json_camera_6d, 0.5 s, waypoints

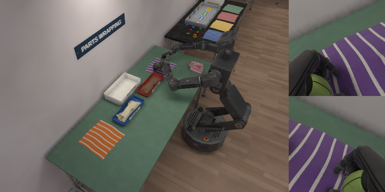R 212 -367 2253, -14 84 52, -86 -36 36, 19, tips 15 23 125, 15 69 126, 6 44 74, -10 40 66, -21 39 59. L 144 -277 2169, 16 47 87, 87 35 -36, 20, tips 15 -23 124, 15 -72 126, 6 -44 74, -10 -41 66, -22 -40 60. Base. Camera 1407, -1 -69 -73
{"right": {"position": [0.212, -0.367, 2.253], "rotation": [-0.491, 0.399, -0.775, -0.860, -0.363, 0.358], "gripper": 0.019, "thumb": [0.015, 0.023, 0.125], "index": [0.015, 0.069, 0.126], "middle": [0.006, 0.044, 0.074], "ring": [-0.010, 0.040, 0.066], "little": [-0.021, 0.039, 0.059]}, "left": {"position": [0.144, -0.277, 2.169], "rotation": [0.474, -0.809, 0.348, 0.865, 0.354, -0.355], "gripper": 0.020, "thumb": [0.015, -0.023, 0.124], "index": [0.015, -0.072, 0.126], "middle": [0.006, -0.044, 0.074], "ring": [-0.010, -0.041, 0.066], "little": [-0.022, -0.040, 0.060]}, "base": [0.000, 0.000, 0.000]}

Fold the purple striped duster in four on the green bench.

{"right": {"position": [0.214, -0.363, 2.257], "rotation": [-0.486, 0.405, -0.774, -0.863, -0.362, 0.352], "gripper": 0.004, "thumb": [0.015, 0.032, 0.124], "index": [0.016, 0.056, 0.126], "middle": [0.006, 0.043, 0.074], "ring": [-0.010, 0.039, 0.066], "little": [-0.021, 0.039, 0.060]}, "left": {"position": [0.145, -0.272, 2.172], "rotation": [0.469, -0.808, 0.357, 0.869, 0.348, -0.352], "gripper": 0.008, "thumb": [0.015, -0.031, 0.125], "index": [0.015, -0.061, 0.126], "middle": [0.006, -0.043, 0.074], "ring": [-0.010, -0.041, 0.066], "little": [-0.021, -0.040, 0.060]}, "base": [0.000, 0.000, 0.000]}
